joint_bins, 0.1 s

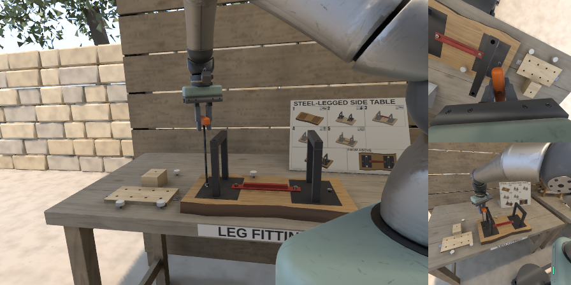R joints -34 51 -53 81 42 68 168, 639 32 226, 0 0 -100, 21 98 0, 19. Torso joints 582. Camera -85 379 355, 86 -45 -22, -47 -88 -4

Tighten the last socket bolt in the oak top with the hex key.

128 127 129 127 126 128 123 0 128
